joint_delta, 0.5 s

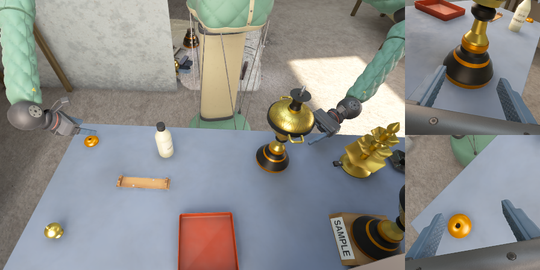R joints 70 83 -97 91 -64 87 -134, 526 -658 139, -42 43 -80, 71 70 0, 81. L joints 45 64 -83 109 -17 21 -112, 634 196 96, 29 -90 -31, -95 -31 0, 73. Torso joints 804. Base. Camera 1137 -276 792, -62 7 -78, 12 99 0

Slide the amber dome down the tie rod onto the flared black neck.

R469491493440477513391500 L499500501500501501499500 B500500500
